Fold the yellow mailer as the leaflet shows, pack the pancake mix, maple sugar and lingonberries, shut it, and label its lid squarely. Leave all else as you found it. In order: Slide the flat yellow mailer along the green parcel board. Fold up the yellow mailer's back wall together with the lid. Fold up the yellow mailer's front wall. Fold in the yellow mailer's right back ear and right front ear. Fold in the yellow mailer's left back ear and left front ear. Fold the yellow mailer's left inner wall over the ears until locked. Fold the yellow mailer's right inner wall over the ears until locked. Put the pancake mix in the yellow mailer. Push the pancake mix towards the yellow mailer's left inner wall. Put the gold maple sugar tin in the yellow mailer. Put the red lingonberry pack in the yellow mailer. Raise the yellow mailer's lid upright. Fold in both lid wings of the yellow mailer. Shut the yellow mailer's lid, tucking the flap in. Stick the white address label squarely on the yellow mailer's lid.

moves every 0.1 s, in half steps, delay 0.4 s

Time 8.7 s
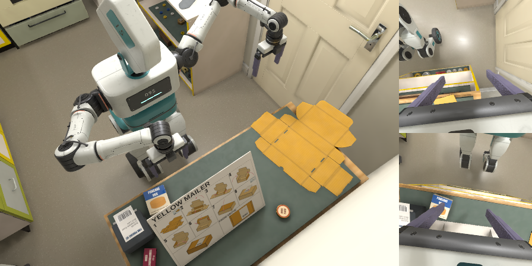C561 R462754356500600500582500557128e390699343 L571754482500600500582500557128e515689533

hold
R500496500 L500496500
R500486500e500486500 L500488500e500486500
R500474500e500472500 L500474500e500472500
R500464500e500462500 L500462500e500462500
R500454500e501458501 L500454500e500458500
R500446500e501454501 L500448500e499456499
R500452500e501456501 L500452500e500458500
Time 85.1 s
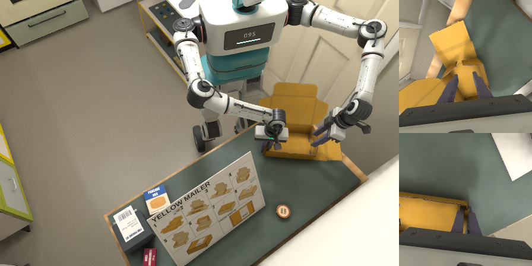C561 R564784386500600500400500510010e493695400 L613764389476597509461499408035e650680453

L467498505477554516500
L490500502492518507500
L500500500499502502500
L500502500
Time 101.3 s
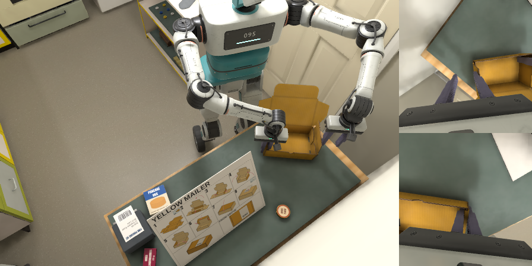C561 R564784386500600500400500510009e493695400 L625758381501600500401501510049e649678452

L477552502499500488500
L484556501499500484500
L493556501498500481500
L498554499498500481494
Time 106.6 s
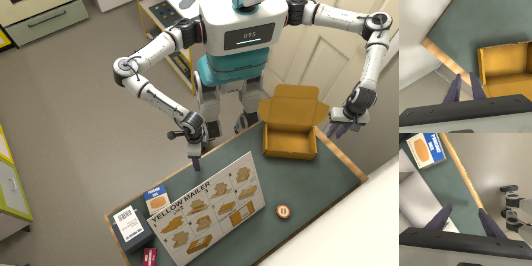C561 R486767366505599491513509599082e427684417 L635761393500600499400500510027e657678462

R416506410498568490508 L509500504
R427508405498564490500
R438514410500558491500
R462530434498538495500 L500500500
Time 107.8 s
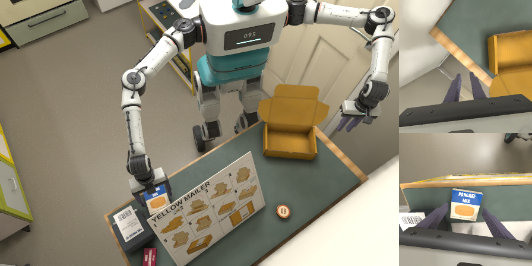C561 R447778329507599484592500539106e432694412 L646761400500600500400500510027e663679472

hold
hold
R499500502
R500498504
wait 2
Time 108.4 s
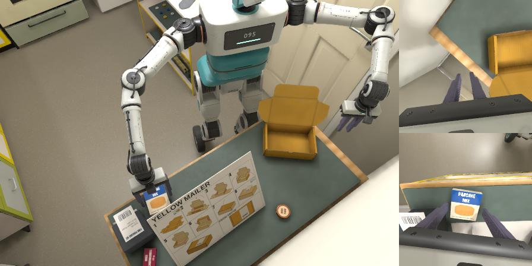C561 R447778329507598484592500539106e432694412 L646761400500600500400500510027e663679472

hold
R498514499500500500496
R498526499
R498532499e508510493
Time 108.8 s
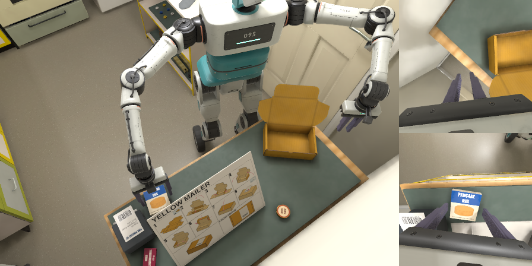C561 R447778330507598484592500539106e431694413 L646761400500600500400500510027e663679472

R501530498500500500497e510510493
R500518500e506504496
Re501502498
hold
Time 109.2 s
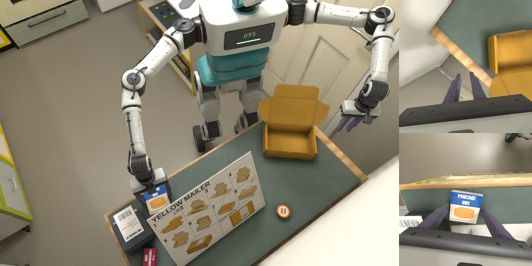C561 R446781330507598484592500539102e432695412 L646761400500600500400500510027e663679472

R500500500500500500497
hold
R500500500500500500497
hold
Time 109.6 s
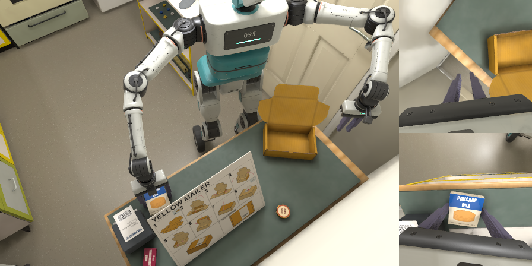C561 R446785330507599484592500539099e433696412 L646761400500600500400500510027e663679472

R500500500500500500497
hold
R500500500500500500497
hold
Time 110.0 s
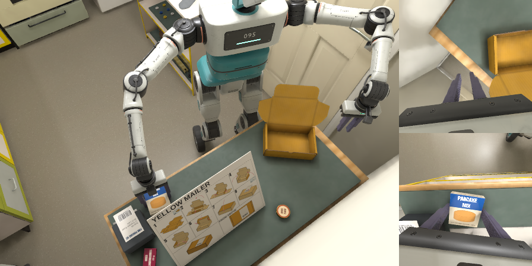C561 R446785330507598484592500539093e433696412 L646761400500600500400500510027e663679472

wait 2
R500466500
R506432507500498500500
R524422533500492500500
R546432563502484501500
R561440583502480501500e449466549
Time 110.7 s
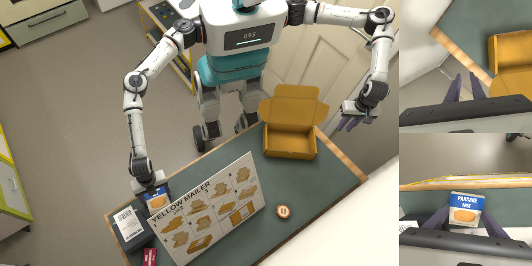C561 R446784330507599484592500539091e433696412 L646761400500600500400500510027e663679472

R573448594502476501500e457470544
R589462590502474501500e477480527
R603476577503474499500e494488508
R617490567503476499500e517492483
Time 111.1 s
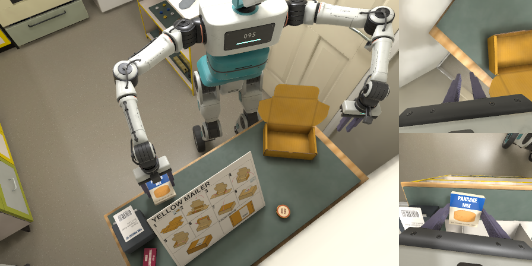C561 R453768339507599485589501546091e425689418 L646761400500600500400500510027e663679472

R624498560503476499500e532488469
R627500559503474499500e542486462
R626498556503474499500
R625500558501474498500
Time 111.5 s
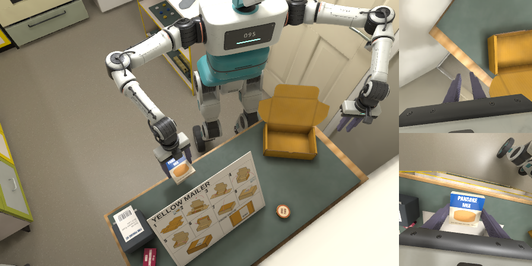C561 R473760357509599486579501562091e419684424 L646760400500600500400500510027e663679472

R625500558501476498500
R625500558501476498500e576486454
R626498556501474498500e586484456
R624498555501474498500e591490461
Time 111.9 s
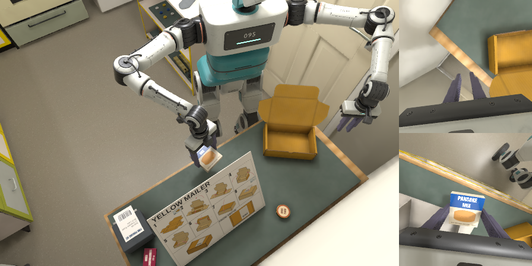C561 R501760369511599489565501576091e428681416 L646761400500600500400500510027e663679472

R624500555501476498500e600496465
R624500555501476498500e606498472
R625498554501476498500e613502480
R625498545501476498500e613504489
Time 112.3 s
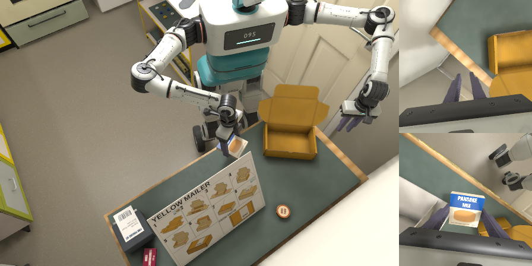C561 R529760382513599491550501587091e445679406 L646761400500600500400500510027e663679472

R626498532501476498500e618510497
R630500510499474497500e620516507
R630504492499476497500e616526516
R609518484499480497500e598530521
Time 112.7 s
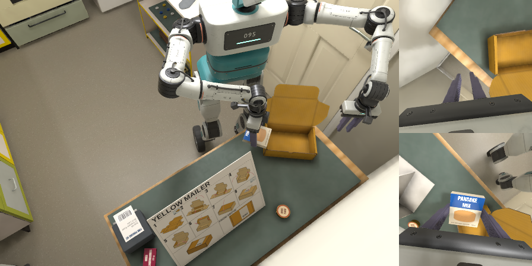C561 R556760394515599495533500594091e469678400 L646761400500600500400500510027e663679472

R580530484497486497500
R541522488497492497500
R512506492
hold
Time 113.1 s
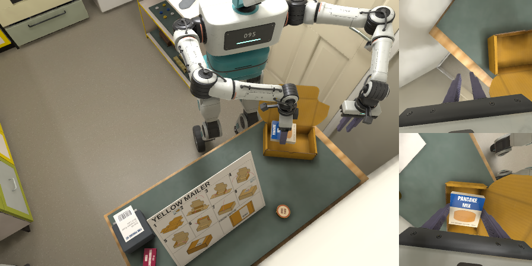C561 R584761396516599498515499599091e496682401 L646761400500600500400500510027e663679472

hold
hold
hold
R497500497
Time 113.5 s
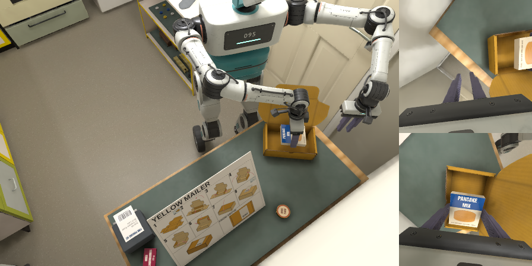C561 R592765394517599498510500600091e507686404 L646761400500600500400500510027e663679472

hold
hold
hold
R500528500
R500558500
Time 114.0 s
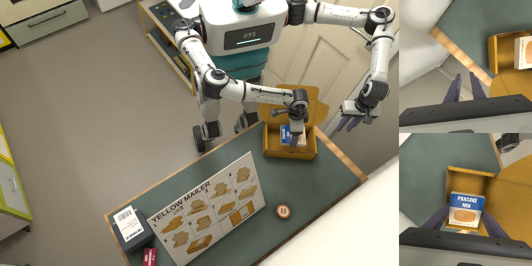C561 R592764394517598498510500599091e506686404 L646761400500600500400500510027e663679472

R500572500
R501568498
R500556500
R500540500e507516503
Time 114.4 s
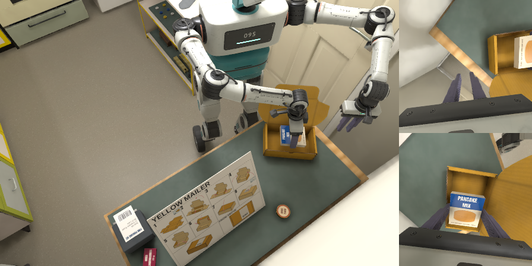C561 R591767394517598498510500599091e506688404 L646761400500600500400500510027e663679472

R499522502
R500506500500500500508
hold
hold
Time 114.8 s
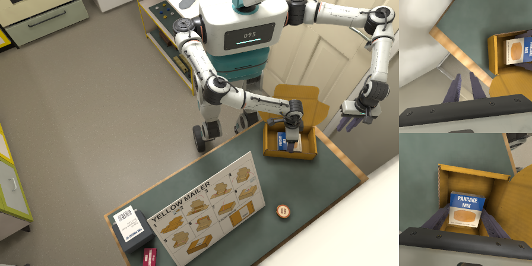C561 R592780393517598498510500599091e508696404 L646761400500600500400500510027e663679472

hold
hold
hold
hold
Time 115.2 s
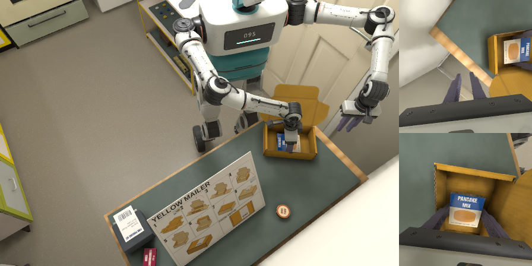C561 R592784394517598498510500599091e508697405 L646761400500600500400500510027e663679472

hold
R501458498 L492478516
R500416500 L486456531
R499398502 L483446536
R501406503502506501500e493444501 L481448537
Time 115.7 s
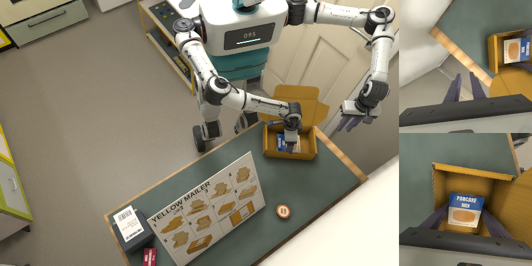C561 R591784394517598498510500599098e508697405 L646761400500600500400500510027e663679472

R501424498507534499500 L481450535
R500444500512562499500 L483450536
R500454500513576500500 L483450536
R502458501513574500500 L484454534
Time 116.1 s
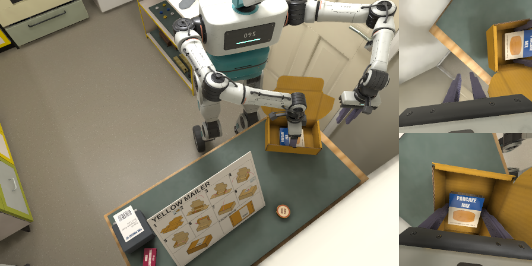C561 R591767394517598498511500599098e506690404 L643751406500600499400500510027e665677477

R502474501509546500500 L491472520
R500492500503516499500
Re497490501 L500500500
hold
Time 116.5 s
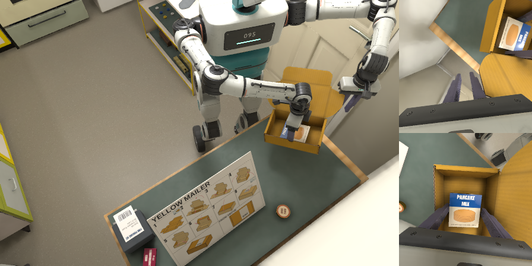C561 R592755393517599498554492584098e506682404 L639740414500600499400500510027e666674483

hold
hold
hold
hold
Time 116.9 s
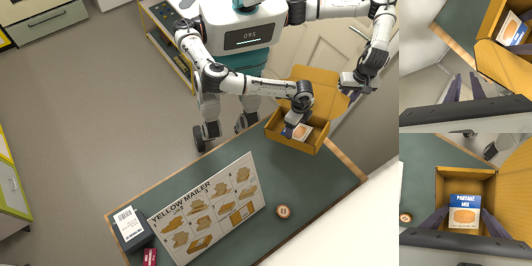C561 R592753393517598498565490576098e506679405 L638738415500600500400500510027e667673485

R499500502
hold
hold
hold
hold
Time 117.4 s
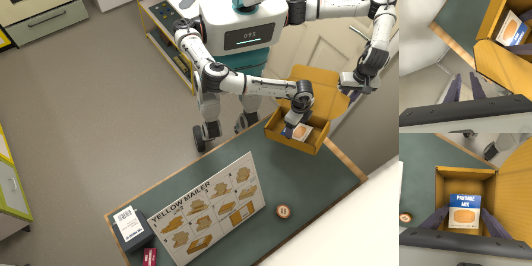C561 R592753394517598498565490576098e506679405 L638738415500600500400500510027e667673485

B500500498
B500500495
B500500492
B500500490
B500500488
B500500486
